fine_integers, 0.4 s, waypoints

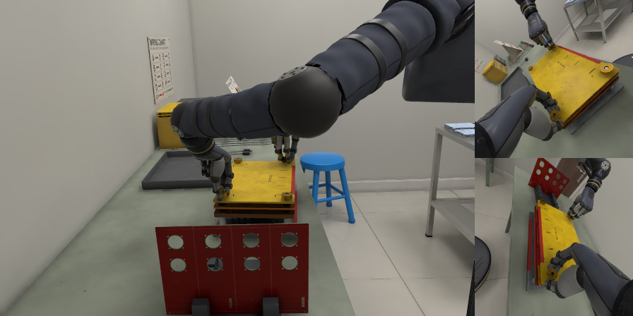R 440 -27 111, 1 0 -100, 16 99 0, 18, tips 14 29 125, 24 61 126, 6 63 125, -10 43 56, -22 42 51. L 482 288 110, -1 0 -100, -19 98 0, 16, tips 16 -31 123, 23 -62 125, 6 -63 124, -10 -42 56, -22 -42 51. Base. Camera 17 994 448, 49 -82 -29, -87 -49 -5
44007,-2707,11081,2510,31243,2,1788,1434,2902,12461,2352,6100,12551,624,6280,12517,-1007,4336,5578,-2184,4175,5073,48155,28762,10998,2968,-31188,-62,1617,1635,-3125,12350,2311,-6193,12465,594,-6290,12381,-1004,-4219,5598,-2196,-4194,5072,0,0,0

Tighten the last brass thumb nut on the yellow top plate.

44058,-2612,10979,14745,27718,-3,193,1702,3648,12260,2306,5797,12444,623,6045,12424,-1042,4308,5566,-2110,4070,5184,48396,28596,11026,-9709,-29826,100,132,1536,-5188,11570,2180,-5323,12195,541,-5392,12013,-1014,-4279,5590,-2150,-4166,5085,6,0,-7
